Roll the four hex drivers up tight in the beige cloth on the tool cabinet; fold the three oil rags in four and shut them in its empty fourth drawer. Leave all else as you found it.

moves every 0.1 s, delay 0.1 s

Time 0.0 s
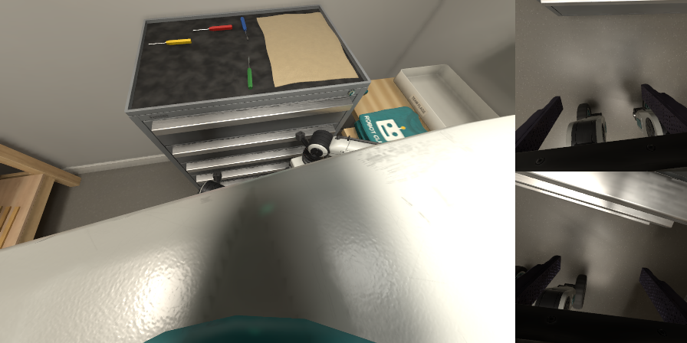C565 R545671320500600500595500530128e607580284 L470680285500600500596500530128e441608216 E483565

hold
E501490
E502465
E504433
E506408
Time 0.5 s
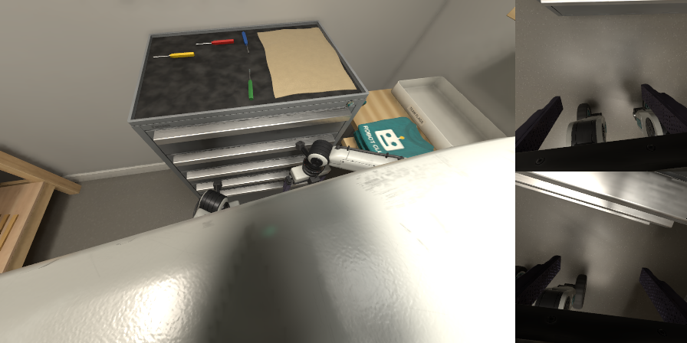C558 R546673318500600500596500529128e607582282 L471682283500600500596500529128e441610214 E484558

E506402
E505418
E503449
hold
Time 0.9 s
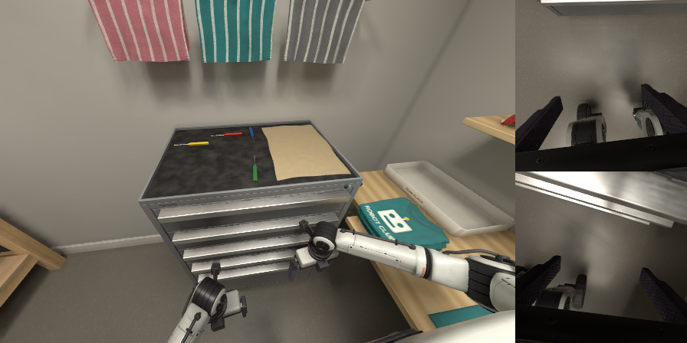C537 R548681312500600500596500527128e608589275 L472690279500600500596500527128e441618211 E485537

hold
hold
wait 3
E497500
E482500
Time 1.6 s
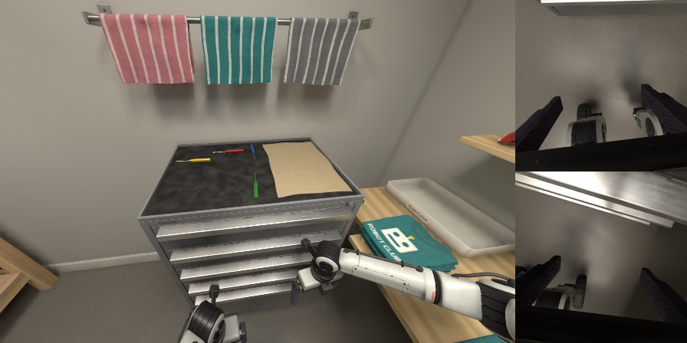C535 R548681312500600500596500527128e608590274 L472691279500600500596500527128e441619211 E485535

E453500
E420500
E390500
E369500
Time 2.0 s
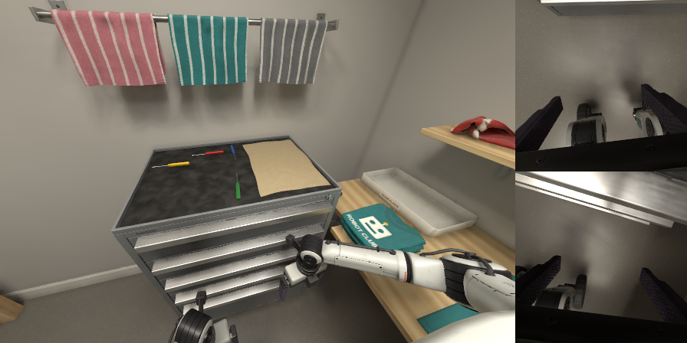C535 R533681319500600500591500542128e599590291 L464691274500600500591500542128e444619201 E476535

E361500
E366500
E385500
E414500
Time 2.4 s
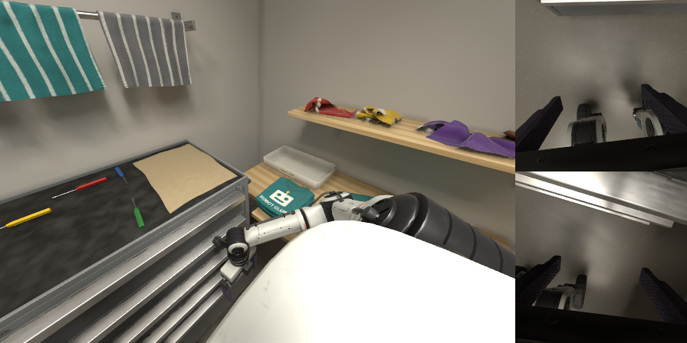C535 R472681320500600500547500588128e541590338 L443691242500600500547500588128e471619173 E438535

hold
hold
hold
hold
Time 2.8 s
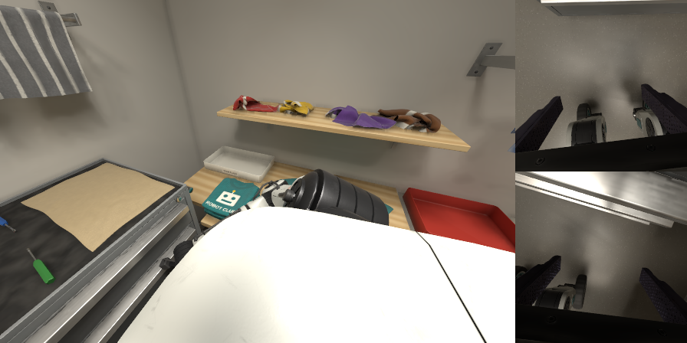C535 R452681311500600500526500597128e515590344 L442691229500600500526500597128e484619167 E426535

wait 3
E501500
E511500
E530500
E555500
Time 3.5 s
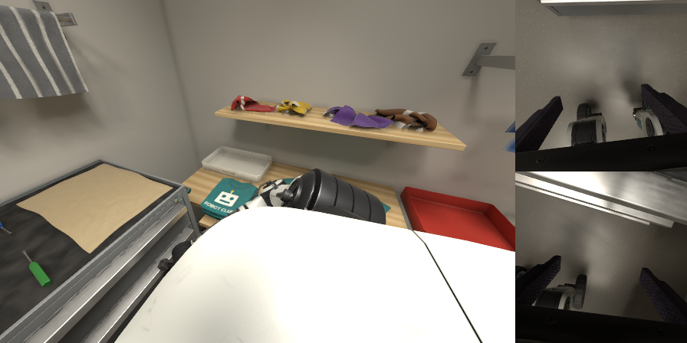C535 R453681312500600500528500596128e517590344 L442691230500600500528500596128e483619168 E427535

E580500
E604500
E626500
E644500
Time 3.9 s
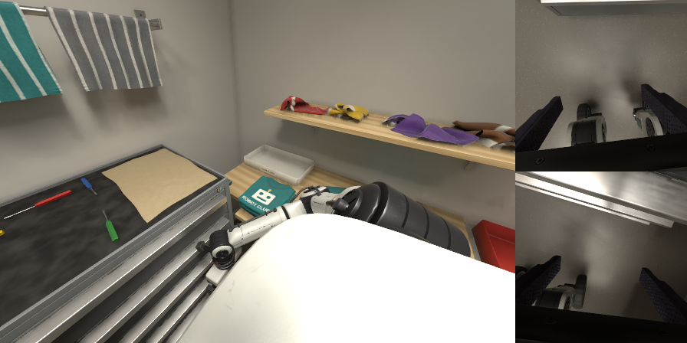C535 R479681322500600500554500584128e550590334 L445691247500600500554500584128e467619175 E443535

E659500
E669500
E676500
E677500
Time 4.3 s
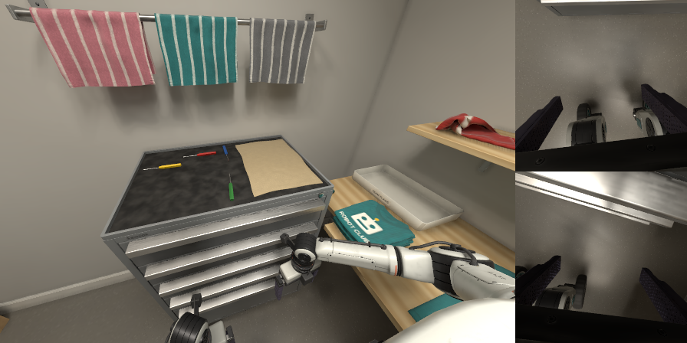C535 R543681315500600500595500532128e605590281 L469691277500600500595500532128e442619207 E481535

E673500
E665500
E653500
E637500
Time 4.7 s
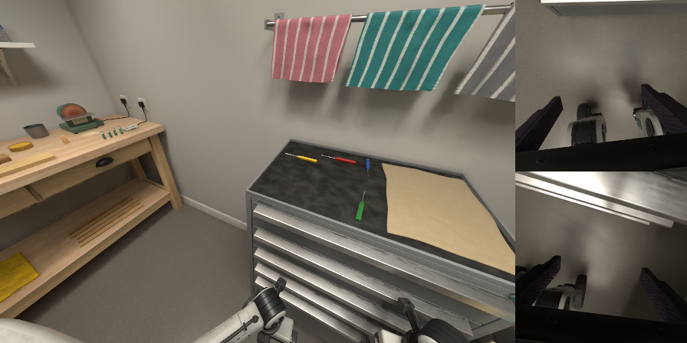C535 R591681261500600500591500458128e613590193 L512691285500600500591500458128e444619254 E525535

E617500
E593500
E568500
E541500
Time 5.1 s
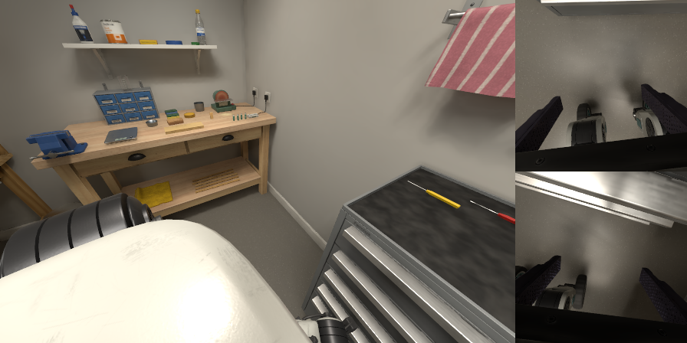C535 R595681205500600500552500415128e575590136 L542691269500600500552500415128e468619280 E559535

hold
hold
hold
hold
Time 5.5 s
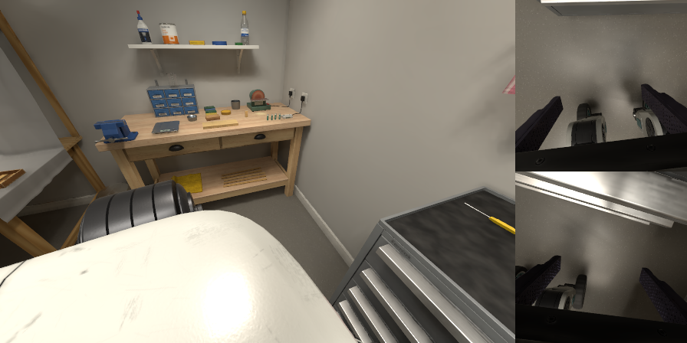C535 R592681195500600500543500410128e566590129 L547691264500600500543500410128e474619283 E565535

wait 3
E489496
E465490
E433482
E401473
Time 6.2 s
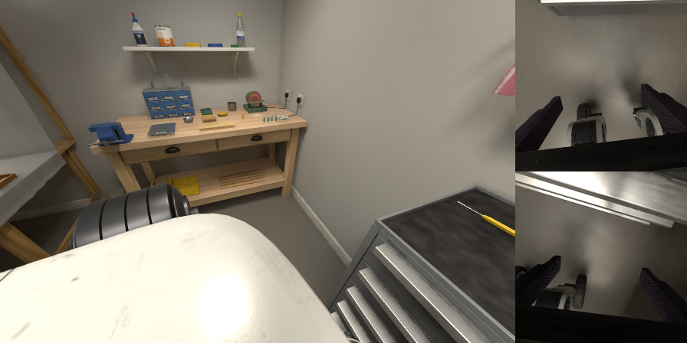C534 R594682200500600500547500412128e570590132 L545691266500600500547500412128e471619282 E562534

E375466
E358461
E351459
E355460
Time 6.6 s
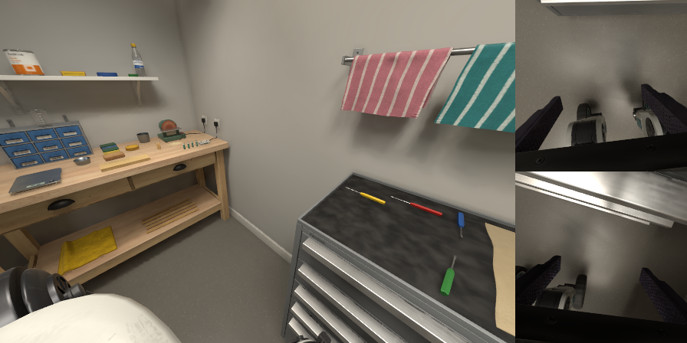C525 R594685254500600500587500452128e611594185 L516695283500600500587500452128e446623257 E529525

E369464
E393471
E425480
hold
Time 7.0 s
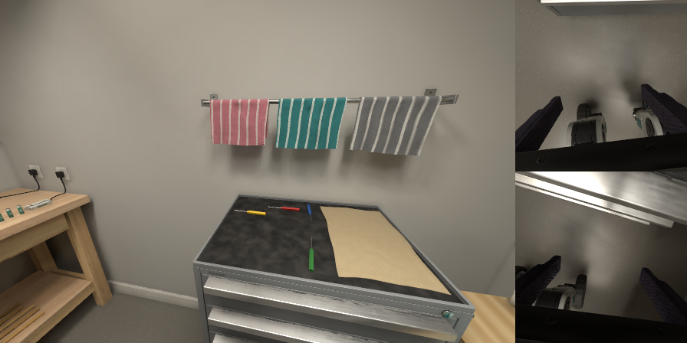C516 R565689298500600500600500505128e616598248 L484698283500600500600500505128e439626223 E498517

hold
hold
hold
hold
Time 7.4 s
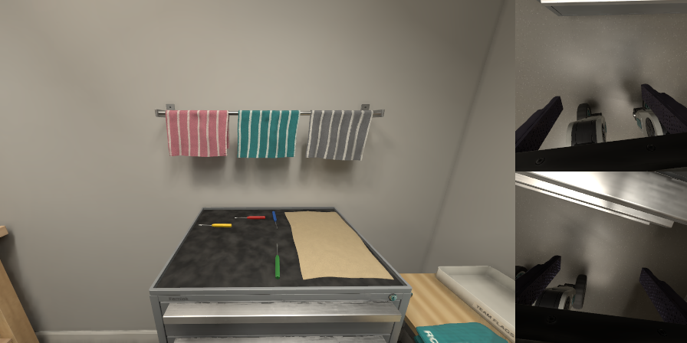C515 R558690304500600500599500515128e613598260 L479699281500600500599500514128e439627217 E492515

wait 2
R500498500 L500498500
R500492500e500492500 L500492500e500492500
R500484500e500484500 L500485500e500483500
R500479500e500479500 L500479500e500479500
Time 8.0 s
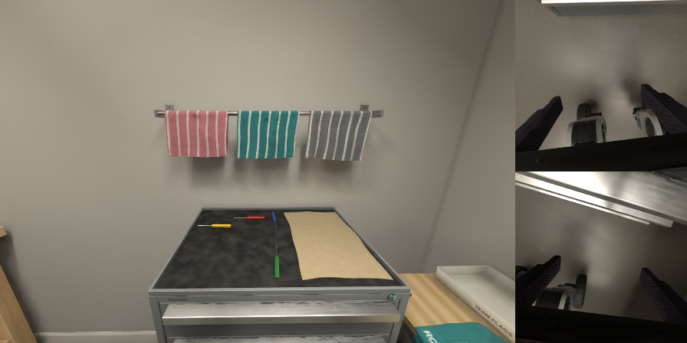C515 R558689304500600500599500515128e614597260 L479698281500600500599500515128e439626217 E492515

R500479500e500479500 L500479500e500479500
R500483500e499481500 L500482500e500480500
R500490500e499488500 L500490500e500488500
hold
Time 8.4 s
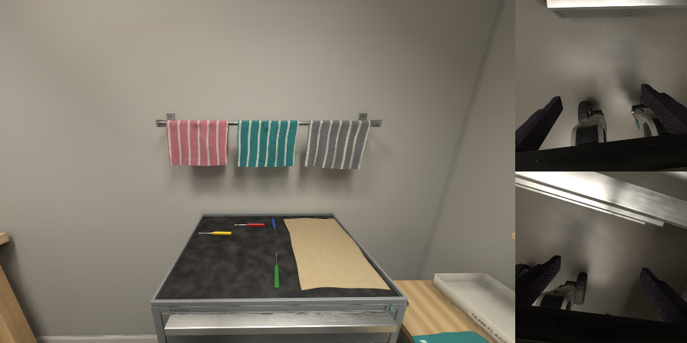C515 R558690304500600500599500515128e613598260 L479699281500600500599500515128e439627217 E492515

L500500500
hold
hold
R500499500 L500499500
R501495498 L498494499500501500500
